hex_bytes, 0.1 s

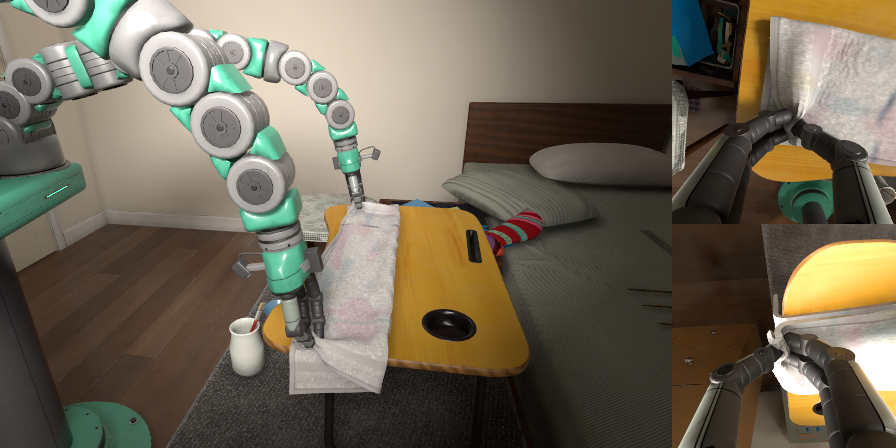R -43 383 504, 21 98 -4, 18 0 98, 0, tips 0 -8 145, 12 7 146, -12 6 147. L 57 382 1073, 21 98 0, -1 0 -100, 0, tips 0 16 145, 12 0 146, -12 0 145. Camera 661, 0 38 92, 100 1 0

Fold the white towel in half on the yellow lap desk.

800800800800800800FFF80071A8668008CD8408008E784D800800800800800800FFF8008C085A80070D84D80071A84D
